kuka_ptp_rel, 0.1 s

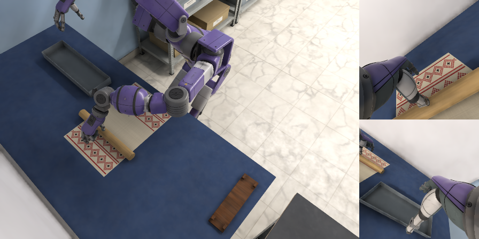R joints 75 122 -18 110 117 -67 9, 392 -430 282, 0 0 -100, 100 0 0, 96, tips 15 -12 123, 21 106 124, 4 106 125, -13 107 122. L joints 130 18 -96 79 61 -70 68, 664 12 64, 0 0 -100, -100 0 0, 50, tips 15 -2 124, 15 -91 125, 6 -44 74, -9 -40 66. Torso joints 286. Base. Camera 852 701 1107, -41 -38 -83, -68 73 0

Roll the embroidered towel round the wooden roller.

L: PTP_REL {A1 -0.90, A2 -0.96, A3 -0.19, A4 -2.59, A5 -0.12, A6 1.29, A7 -1.14}
L: GRIP(50.5)
